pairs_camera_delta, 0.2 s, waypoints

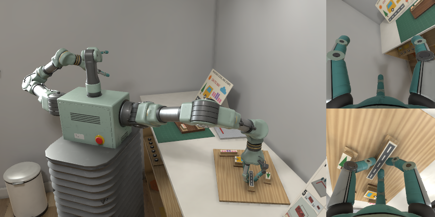R 378 301 1319, 1 92 40, -97 -8 22, 26, tips 0 -21 147, 18 11 146, -18 11 146. L -352 -250 1777, 75 11 66, 40 71 -58, 142, tips 0 82 147, 71 -41 147, -71 -41 147. Base. Camera 846, -1 -92 -40

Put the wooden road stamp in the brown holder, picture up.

R: position x=+0 y=-16 z=-7 grip=-16 thumb thumb_x=+0 thumb_y=+4 thumb_z=-1 index index_x=-1 index_y=-1 index_z=+0 middle middle_x=+2 middle_y=-1 middle_z=-1 | L: position x=+0 y=+0 z=+0 rotation rx=+0.0 ry=+0.0 rz=-0.1 | base forward=+0 left=+0 turn_left=+0.0
